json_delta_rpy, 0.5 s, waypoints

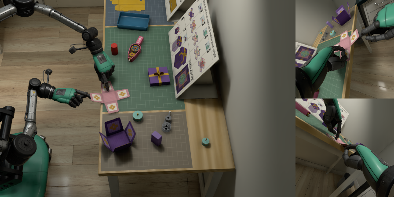R 492 86 771, 55 -11 -82, 80 -19 57, 0, tips 33 78 95, 28 109 121, 5 40 64, -10 38 59, -22 38 55. L 592 194 805, 3 -4 -100, -50 86 -5, 0, tips 33 -78 94, 29 -111 121, 5 -40 64, -10 -38 58, -22 -38 55. Base. Camera 719 -888 2154, 4 58 -81, 100 -6 1

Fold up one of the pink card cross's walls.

{"right": {"position": {"x": 29.1, "y": -15.5, "z": 45.4}, "rotation": {"roll": 2.8, "pitch": 13.5, "yaw": 18.1}, "thumb": {"thumb_x": 0.1, "thumb_y": 0.0, "thumb_z": 0.7}, "index": {"index_x": 1.0, "index_y": 0.4, "index_z": 0.4}, "middle": {"middle_x": 0.0, "middle_y": 0.0, "middle_z": -0.7}, "ring": {"ring_x": 0.0, "ring_y": 0.0, "ring_z": -0.1}, "little": {"little_x": 0.2, "little_y": 0.0, "little_z": -0.1}}, "left": {"position": {"x": 0.1, "y": 0.0, "z": -4.1}, "rotation": {"roll": 0.9, "pitch": 0.3, "yaw": 0.2}, "thumb": {"thumb_x": 0.0, "thumb_y": 0.0, "thumb_z": -0.1}, "index": {"index_x": -1.0, "index_y": 3.0, "index_z": 0.9}, "middle": {"middle_x": 0.0, "middle_y": 0.0, "middle_z": 0.2}, "ring": {"ring_x": 0.0, "ring_y": -0.5, "ring_z": 0.0}, "little": {"little_x": 0.2, "little_y": 0.0, "little_z": -0.1}}, "base": {"forward": 0.0, "left": -0.2, "turn_left": 0.0}}
